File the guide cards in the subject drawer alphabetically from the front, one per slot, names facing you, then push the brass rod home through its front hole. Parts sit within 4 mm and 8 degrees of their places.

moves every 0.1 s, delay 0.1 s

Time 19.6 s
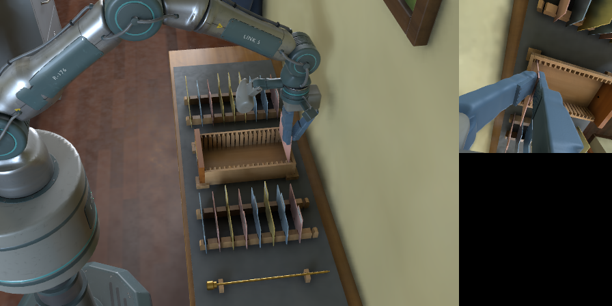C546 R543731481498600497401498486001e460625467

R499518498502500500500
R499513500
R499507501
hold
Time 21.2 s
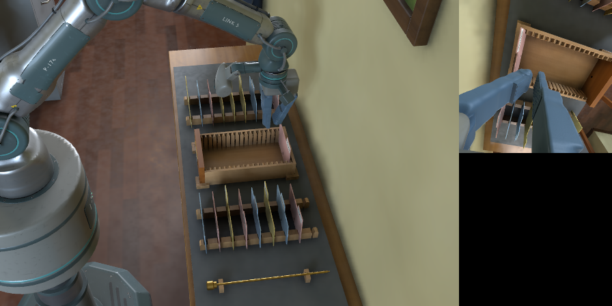C546 R526725496499600499401499486008e447613472

R457500539
R458501539
R458502538
R458503538
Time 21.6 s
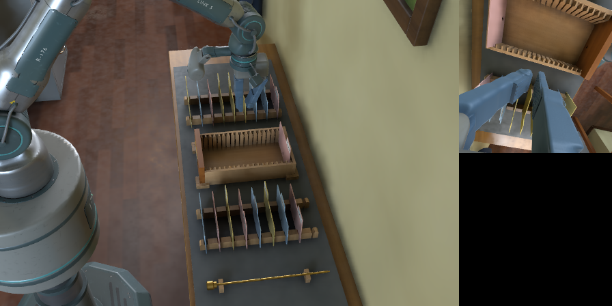C546 R509725512499600498401499486008e438607479

R458503538
R458504538
R459505537
R461506535
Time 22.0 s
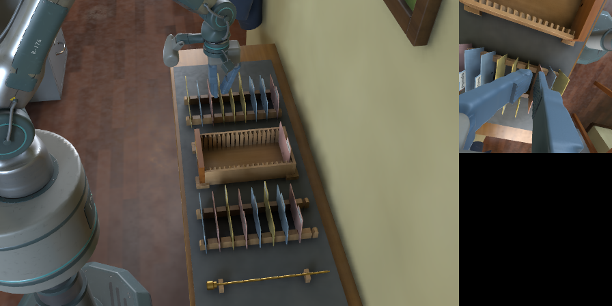C546 R491728527499600498401499486008e430604486

R468505529
R476504521
R486503512
R492502505
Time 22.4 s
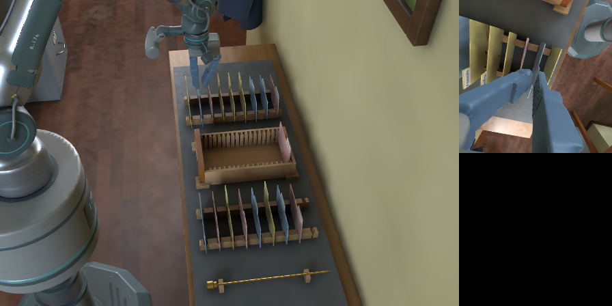C546 R481730537499600498401499486008e426604490

R496501501
R498500500501500500500
hold
hold
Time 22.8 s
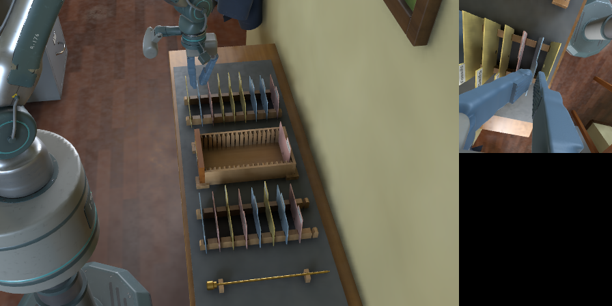C546 R480731538499600499401499486008e426604491

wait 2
R500498498
hold
R500498498
hold
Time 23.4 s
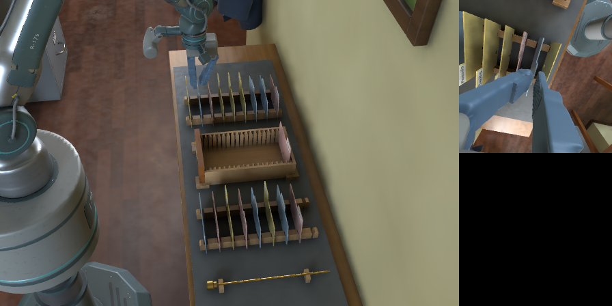C546 R481730537499600499401499486008e426604491

hold
R499508498
R499518498
R501521499500499501500
R503516500
